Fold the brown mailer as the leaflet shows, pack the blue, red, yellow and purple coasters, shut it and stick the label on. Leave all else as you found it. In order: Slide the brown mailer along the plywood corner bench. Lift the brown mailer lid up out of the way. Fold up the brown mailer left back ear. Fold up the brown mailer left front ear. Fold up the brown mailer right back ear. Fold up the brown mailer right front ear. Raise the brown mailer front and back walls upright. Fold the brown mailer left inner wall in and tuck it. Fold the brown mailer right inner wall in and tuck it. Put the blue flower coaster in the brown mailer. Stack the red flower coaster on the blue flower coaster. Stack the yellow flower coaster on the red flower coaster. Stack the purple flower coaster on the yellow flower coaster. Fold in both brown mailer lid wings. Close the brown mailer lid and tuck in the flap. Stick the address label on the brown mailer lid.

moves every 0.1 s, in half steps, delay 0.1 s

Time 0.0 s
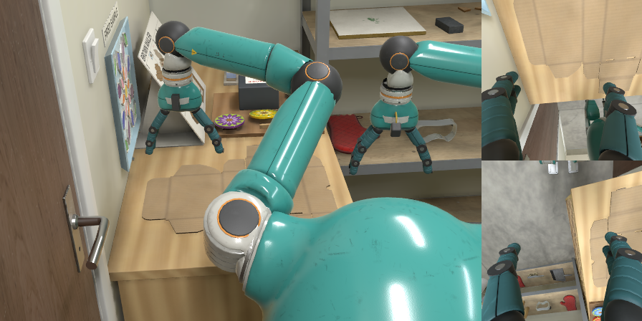C529 R570660532500600499401500512126t500425646i512574647m488574647e640614511 L463654551500600500599500488126t500575645i512426647m488426647e530610520

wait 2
B500498502
B500497503
B500495505
B500494506
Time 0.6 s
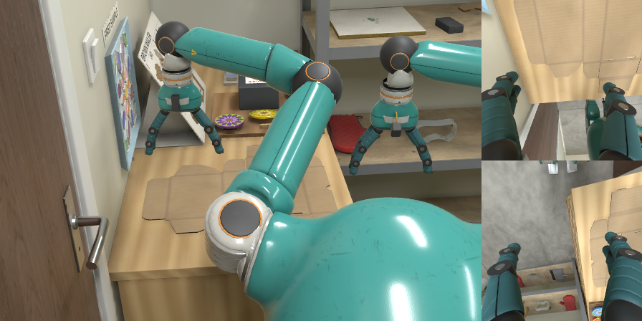C529 R570660533500600499401500511126t500425646i512574647m488574647e640614511 L463654551500600500599500489126t500575645i512426647m488426647e530610519

B500492508
B501491510
B501489511
B500488512
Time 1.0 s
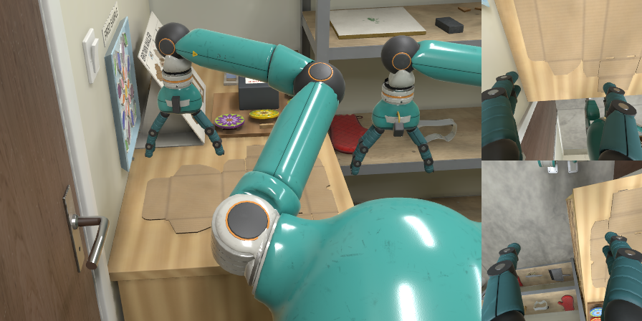C529 R571660533500600499400500508126t500425646i512574647m488574647e642614514 L464654548500600500600500492126t500575645i512426647m488426647e532610519

B500486514
B501485516
B501484517
B501482518
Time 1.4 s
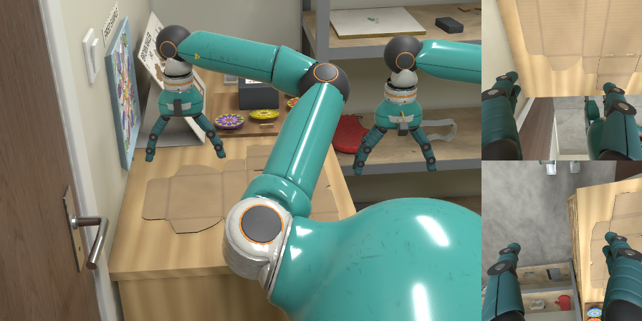C529 R572660533500600499400500504126t500425646i512574647m488574647e643614516 L464654544500600500600500496126t500575645i512426647m488426647e533610518

B501481520
B501479521
B501478523
B501477524
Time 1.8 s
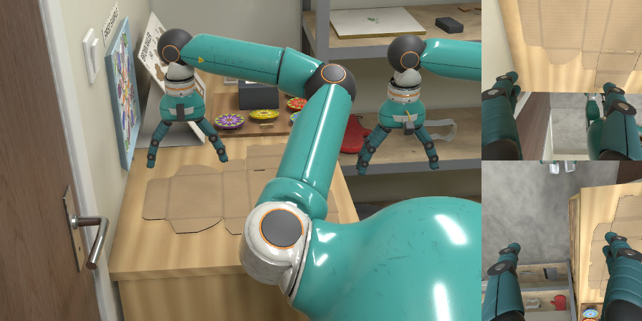C529 R574660534500600499400500497126t500425646i512574647m488574647e647614523 L466654537500600500600500503126t500575645i512426647m488426647e537610516

B501476525
B501474526
B501473528
B502472529
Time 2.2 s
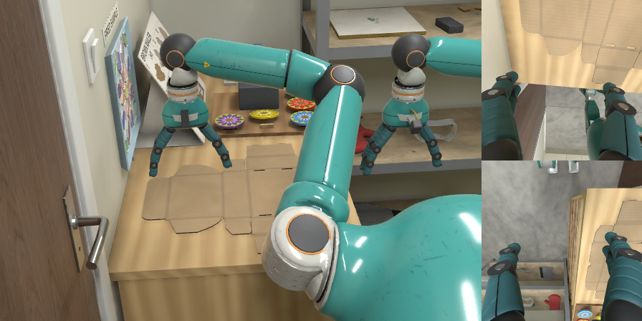C529 R576660535500600499401500489126t500425646i512574647m488574647e650614530 L469654529500600500599500511126t500575645i512426647m488426647e541610514

B502471530
B502470531
B502469532
B502468533
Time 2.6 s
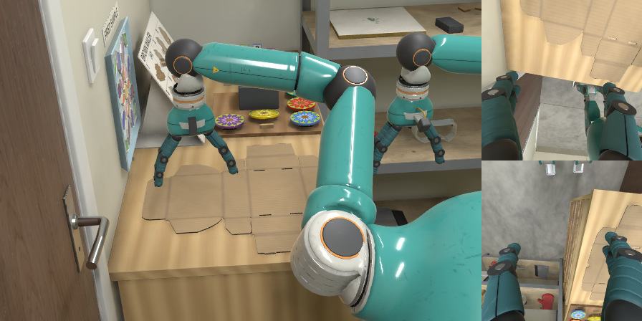C529 R579660537500600499402500480126t500425646i512574647m488574647e652614539 L472654521500600500598500521126t500575645i512426647m488426647e545610512

B502467534
B502466535
B502466536
B502465537
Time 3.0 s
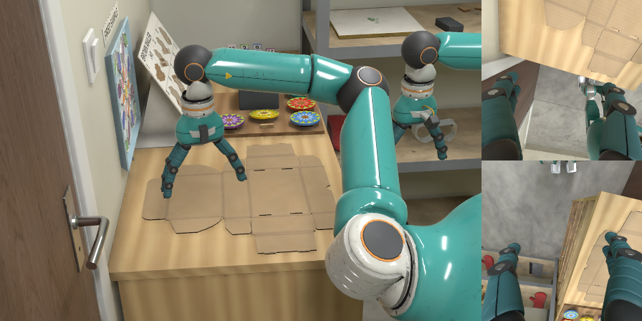C529 R581660539500600500405500469126t500425646i512574647m488574647e654614549 L477654512500600500595500531126t500575645i512426647m488426647e551610511

B502464537
B502463538
B502462539
B503462539
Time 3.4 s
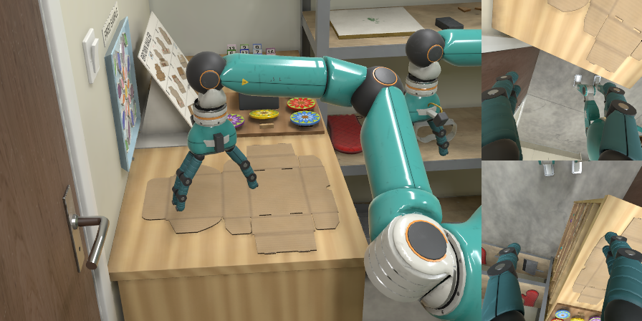C529 R584660542500600500409500458126t500425646i512574647m488574647e655614560 L484654502500600500591500542126t500575645i512426647m488426647e557610510

B503462539
B502461540
B502460541
B503460541
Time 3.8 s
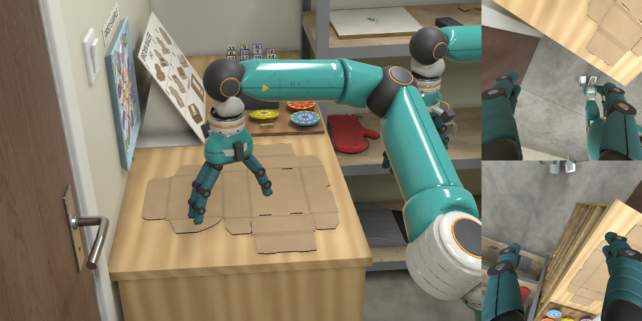C529 R587660545501600500415500447126t500425646i512574647m488574647e655614571 L492654493501600500585500553126t500575645i512426647m488426647e564610510

B503460541
B503460542
B503460542
B502460542
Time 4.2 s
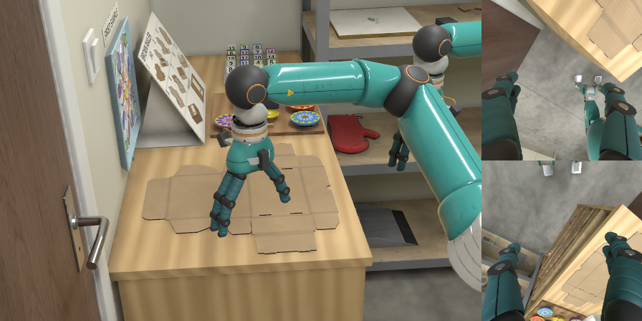C529 R589660548501600500422500437126t500425646i512574647m488574647e653614584 L501654485500600500577500563126t500575645i512426647m488426647e570610511

B502460542
B503459542
B503459541
B503459541
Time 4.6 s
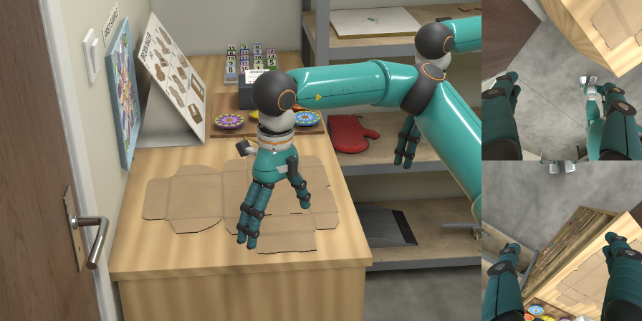C529 R590660552501600500431500427126t500425646i512574647m488574647e650614595 L512654478500600500568500573126t500575645i512426647m488426647e577610513

B502460542
B502460542
B503461541
B503461540
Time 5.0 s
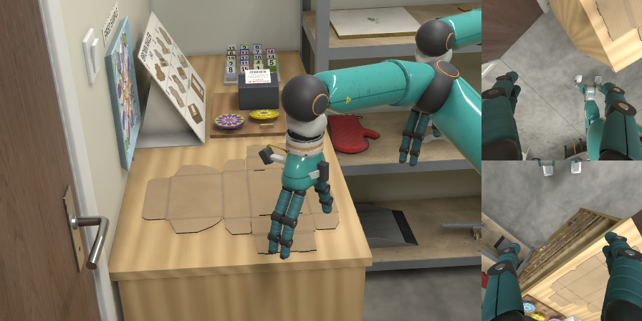C529 R592660556501600500441500419126t500425646i512574647m488574647e645614606 L523654472500600500559500581126t500575645i512426647m488426647e583610515

B503461540
B502461540
B502462539
B502463538
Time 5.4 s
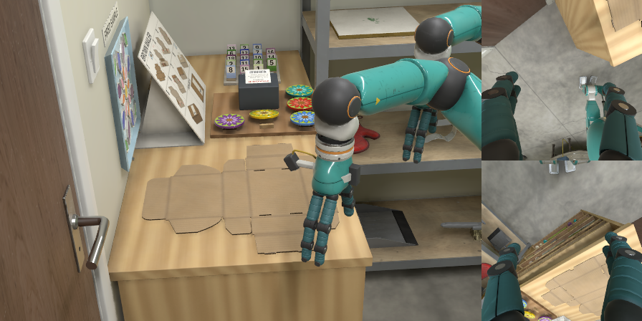C529 R592660560501600500451500413126t500425646i512574647m488574647e639614616 L535654468500600500548500588126t500575645i512426647m488426647e589610518

B503463538
B503464538
B502465537
B502466535
